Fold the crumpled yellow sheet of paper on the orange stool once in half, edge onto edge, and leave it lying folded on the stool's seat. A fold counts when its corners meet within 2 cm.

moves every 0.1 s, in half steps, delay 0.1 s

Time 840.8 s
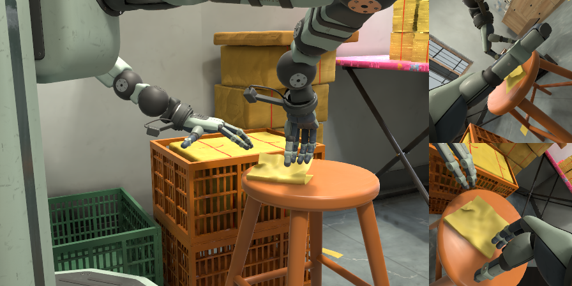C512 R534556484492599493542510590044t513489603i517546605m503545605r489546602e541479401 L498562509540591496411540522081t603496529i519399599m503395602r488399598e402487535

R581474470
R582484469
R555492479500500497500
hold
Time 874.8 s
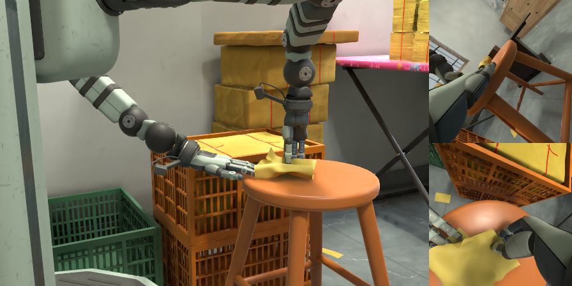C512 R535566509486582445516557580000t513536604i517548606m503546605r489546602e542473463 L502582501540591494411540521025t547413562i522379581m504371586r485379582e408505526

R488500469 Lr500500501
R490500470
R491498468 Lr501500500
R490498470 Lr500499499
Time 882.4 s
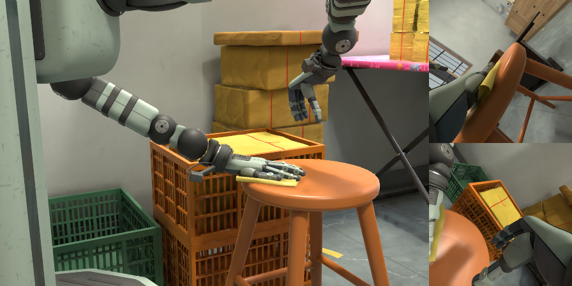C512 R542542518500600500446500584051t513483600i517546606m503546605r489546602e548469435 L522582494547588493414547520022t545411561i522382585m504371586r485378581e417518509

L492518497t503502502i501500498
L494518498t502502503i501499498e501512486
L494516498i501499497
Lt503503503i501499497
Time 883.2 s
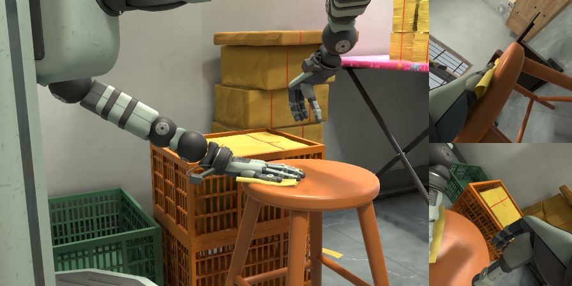C512 R542542518500600500446500584051t513483600i517546606m503546605r489546602e548469435 L522582494547588492414548520024t544411562i522379581m504371586r485378581e417519507

Lt505504503i501498495
Li500499501
Li499501504
Lt505504502
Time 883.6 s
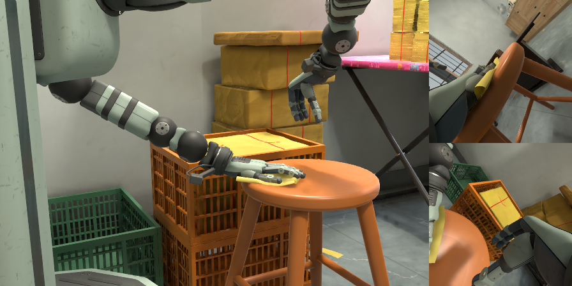C512 R542542518500600500446500584051t513483600i517546606m503546605r489546602e548469435 L522582494547588492414547520026t545412563i524377576m504371586r485378581e417519507

L493510500i499502503
L494502501t505503502i499501502
L496490502t505503502
L499478502t504502501
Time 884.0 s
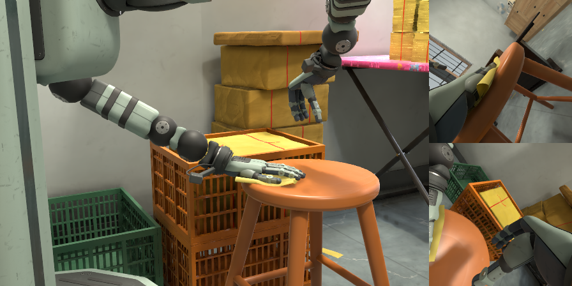C512 R542542518500600500446500584051t513483600i517546606m503546605r489546602e548469435 L522582494546588492414547520026t547414563i523379580m504371586r485378581e416519508

L502462504
L502450507t499499499
L496440505t497498498
L488434503t496497498e479474539
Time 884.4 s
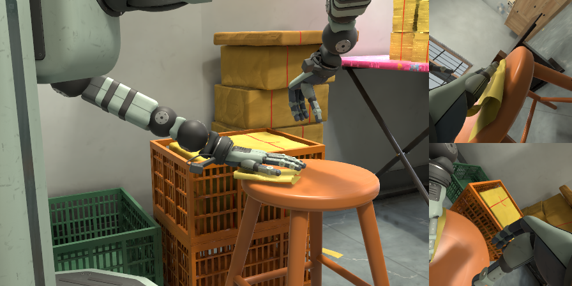C512 R542542518500600500446500584051t513483600i517546606m503546605r489546602e548469435 L522576495546589493414546520028t551415564i522379581m504371586r485378581e415515513

L464440508500500503500e463476547
L437446511502500507500e444474556
L416462513501500508500e431476556
L406478510501500508500e425482549
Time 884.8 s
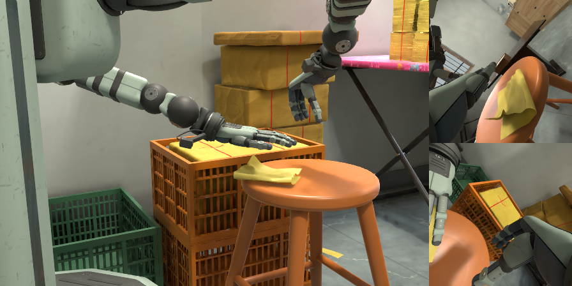C512 R542542518500600500446500584051t513483600i517546606m503546605r489546602e548469435 L515563496544590494413544521025t547413562i522379581m504371586r485378581e407510523

L397490509501498508500e418486541
L394494506501496508500e414488533
L392498505501496508500e409492525
L394498502501494506500
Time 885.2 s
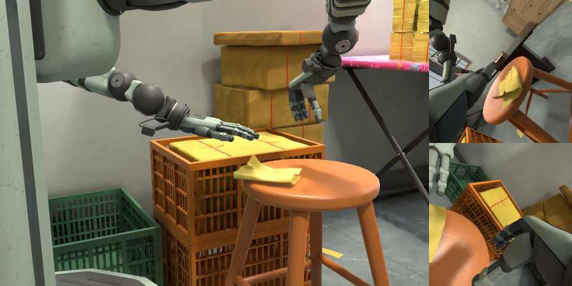C512 R542542518500600500446500584051t513483600i517546606m503546605r489546602e548469435 L494560499539592496410539520025t547413562i522379581m504371586r485378581e389506532

L393502501501492506500
L394504499501492506500
L425504497499494504500e432500498
L465502497
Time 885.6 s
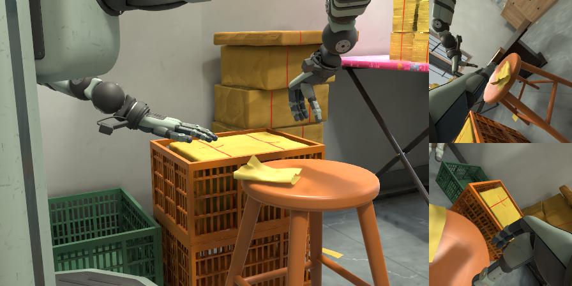C512 R542542518500600500446500584051t513483600i517546606m503546605r489546602e548469435 L472561499535594499407535515025t547413562i522379581m504371586r485378581e370505535

hold
hold
L500500500
hold
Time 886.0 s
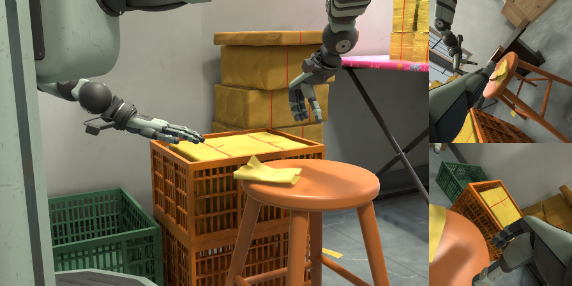C512 R542542518500600500446500584051t513483600i517546606m503546605r489546602e548469435 L467561499534594499407534514025t547413562i522379581m504371586r485378581e366505534

R489498487500498500500t500514504i500502500m500502500r500503500
R469500455502496501500t500518504
R450502423503494502500t500519503
R439506408503492502500t500515501
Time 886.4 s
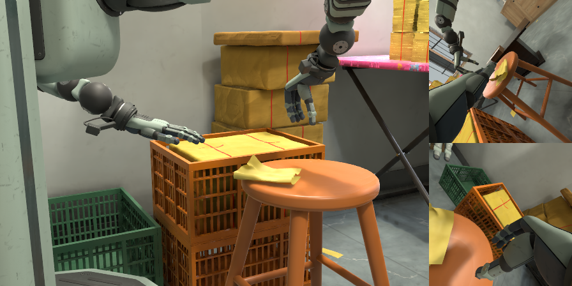C512 R538542512500600501445499583039t513496604i517547605m503547605r489548602e548470431 L467561499534594498407534514025t547413562i522379581m504371586r485378581e366505534

R435512413503492502500t500512500
R432522418503492502500t500511500
R432532428503492502500t500512500
R431550445500492503500t500512500
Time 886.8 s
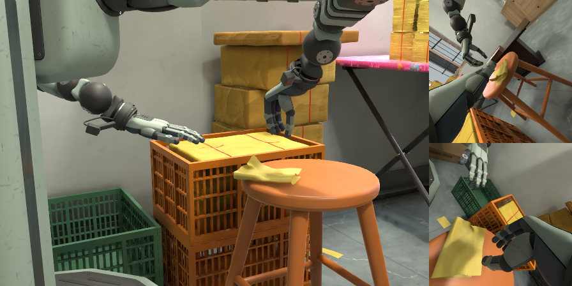C512 R525546494498600504440496580024t513511604i517548606m503548605r489549602e545476412 L467561499534594499407534514025t547413562i522379581m504371586r485378581e366505534

R438562467499492502500t500512500
R462556497t500512500
R484546518t500506500i500499500
R496540529498500499500t501512496i500493497m500497498
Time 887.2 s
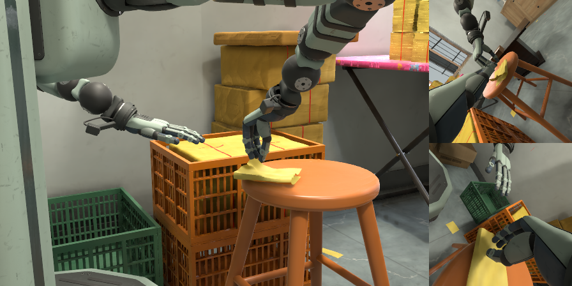C512 R514557490497600503437496577010t513525605i517548606m503548605r489549602e544477410 L467561499534594499407534514025t547413562i522379581m504371586r485378581e366505534

R499532529t500502500i501500500m500501500
R499516519t499502500i500501500m500501500
R499504504t500508498i500497499m500498500
Rt499498501i500502501m500501501
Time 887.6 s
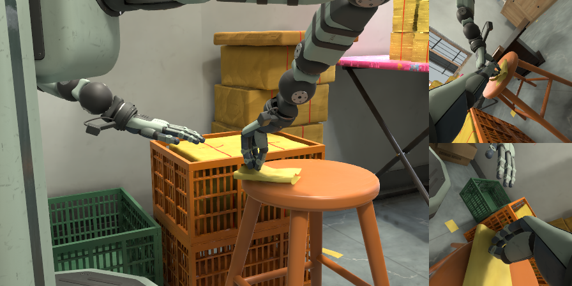C512 R514563494498600502437497577005t513530604i518546605m503548605r489549602e547476420 L467561499534594499407534514025t547413562i522379581m504371586r485378581e366505534

Rt500500501i500502501
R500500500500500497500
R496502502498500493500
R495506504495500489500
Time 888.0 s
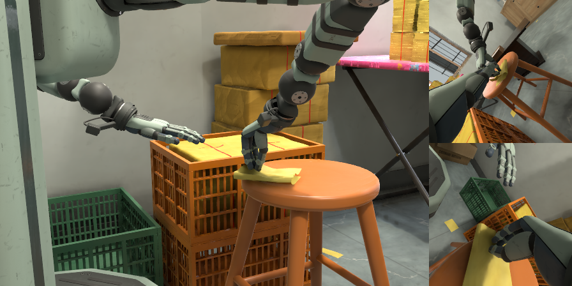C512 R514563494499600502437498577005t513531604i518547606m503548606r489549602e547476420 L467561499534594499407534514025t547413562i522379581m504371586r485378581e366505534

R495508504494500491500
R496510502494502491500
R497510500496500492500
R497508500496500495500
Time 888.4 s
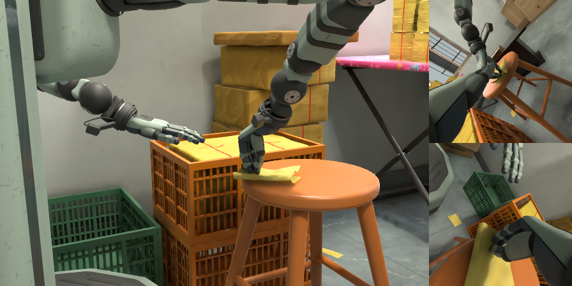C512 R514565495506600498437505578005t513531605i518547606m503548606r489549602e548475424 L467561499534594499407534514025t547413562i522379581m504371586r485378581e366505534

R497506500
R498506499498500499500e498506506
R498506499498500499500
R498504499
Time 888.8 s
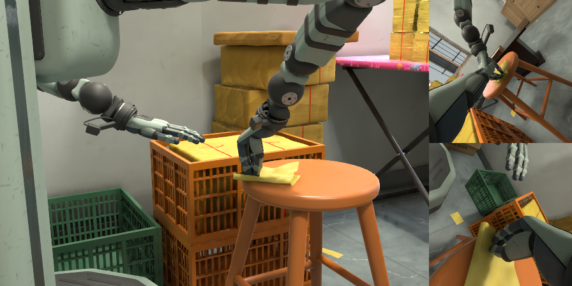C512 R514567495507600497437507577005t513531605i518547606m503548606r489549602e548476427 L467561499534594499407534514025t547413562i522379581m504371586r485378581e366505534

R500504500498500499500m500499500
R498506499
R498498499500500500500i500501500m500499499
hold
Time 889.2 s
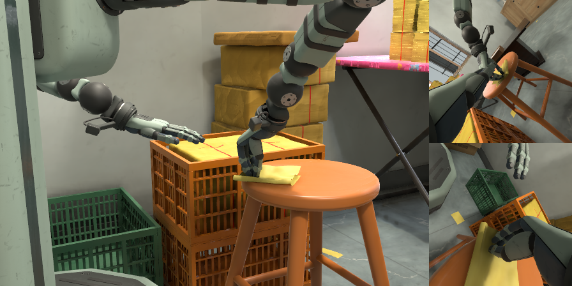C512 R513568495508600496437508577004t513531605i518546605m503547606r489549602e548476428 L467561499534594499407534514025t547413562i522379581m504371586r485378581e366505534

hold
Rm500501500
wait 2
R501502498502500504500 L494506491500498497500
R501504498506498509500 L490512480500496497500
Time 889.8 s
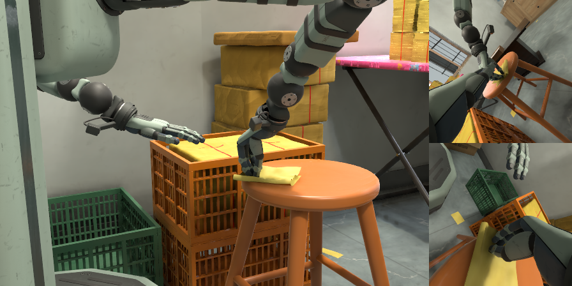C512 R514568495507600496437508577004t513531605i518548605m503548605r489549602e548476427 L467561499534594499407534514025t547413562i522379581m504371586r485378581e366505534

R501502506504488508500 L487516473500494497500
R501502516500478503500 L487516473501494496500
R500502520500472500500 L488516476501494496500
R499502522500470500500t499500499i500502500 L488516476500494497500
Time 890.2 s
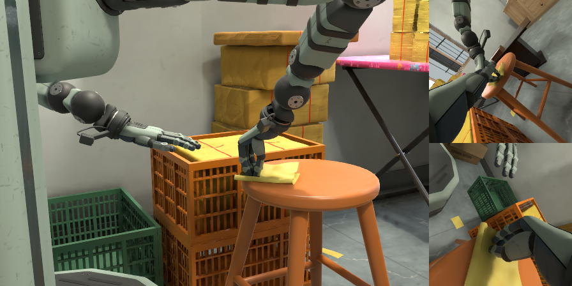C512 R514568497503600498429503571004t513531605i518547605m503548605r489549602e548476429 L465565494537593500407536510025t547413562i522379581m504371586r485378581e364510531

R497502520500468500500 L489516475500494497500
R497502520500470500500 L489516475501494496500
R497500520501470498500t500501500r500499500 L487518473499494494500
R496500519501470498500t501507499i500499500m500499500r500495500 L489514477499494494500e486530472
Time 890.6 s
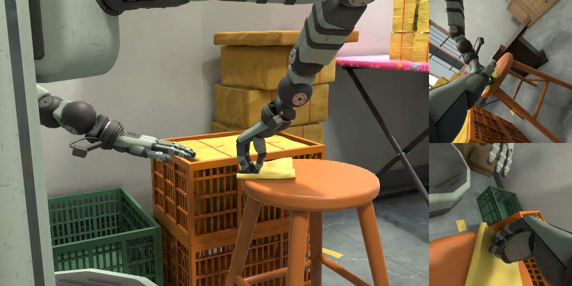C512 R514568501503600499416503553005t512530604i517547604m503548605r489549602e548475438 L463568489539592501408539506025t547413562i522379581m504371586r485378581e362516527

R496502519498470499500t502514496i500494498m500497499 L493510485e491520481
R496502519498470499500t502518493i499491497m500495498 Le496508492
R493500520500470500500t501512495i499493498r500497500
R491500518500472500500t500493502i500504501m500503501r500504500 L498498499
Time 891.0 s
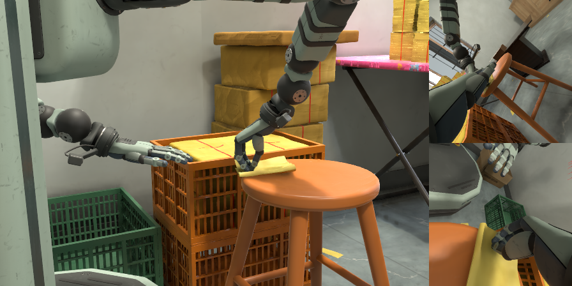C512 R513568505503600500406503534000t512539602i517544604m503545604r489544602e546473449 L462570486540591502409540504025t547413562i522379581m504371586r485378581e360520523

R495500511500482500500i501504502
Ri501505502
R500500500t501495502i501505502
hold
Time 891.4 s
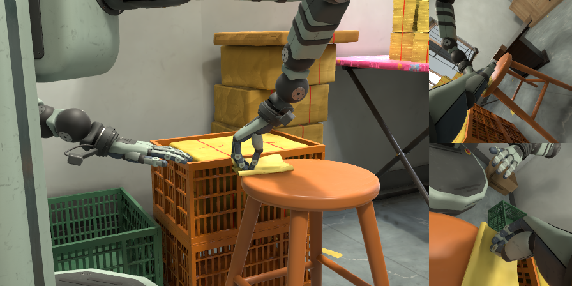C512 R512568508503600500403503523001t512533604i518545605m503548605r489548602e545472455 L462570486540591502409540504025t547413562i522379581m504371586r485378581e360520523

Rt500497501i500506502
hold
Rt500495500i500507501m500501500r500502500
R496502499499500504500t500492500i500512501m500505501r500505500
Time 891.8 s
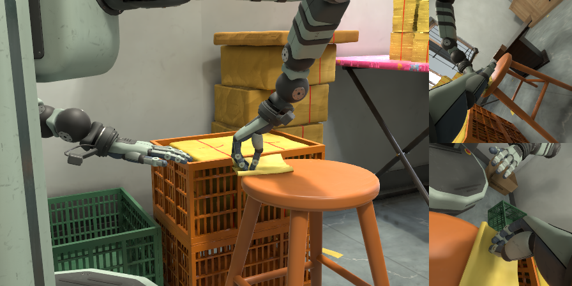C512 R512568508503600500403503523004t513531605i518546605m503548605r489548602e545472455 L462570486540591502409540504025t547413562i522379581m504371586r485378581e360520523

R493500500501500508500t500488499i500516500m500508500r500508500
R489498502501500508500t500485500i500519500m500511501r500510500
R486498502t500486500i500515499m500510500
R485498504t500489500i500503500m500505500
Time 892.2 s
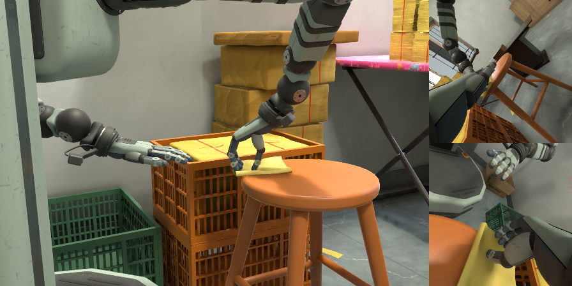C512 R511568508498600500403498523028t513520604i518563605m503557605r489557602e545473455 L462570486540591502409540504025t547413562i522379581m504371586r485378581e360520523

R486498502500500497500i500495500m500502500
R486500502498500489500t500511499i500496500m500497500r500498500
R483500503496500482500t502528494i500490498m500493498
R486502502493500475500t504541485i500484495m500489496e494494525
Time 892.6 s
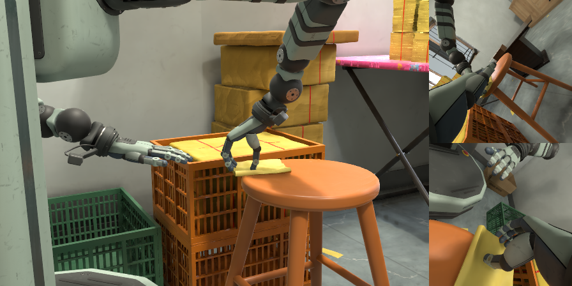C512 R508568509503600499403503523031t513517604i518562605m503559605r489559602e544473456 L462570486540591502409540504025t547413562i522379581m504371586r485378581e360520523

R492504501492500470500t504535484i499482495m500489496r500498500
R493506500492500467500t502515494i500491498m500493499r500497500
R493504500492500467500t498472509i500507503m500508503r500502500
R496504499495500479500t498466509i501508503m500511503
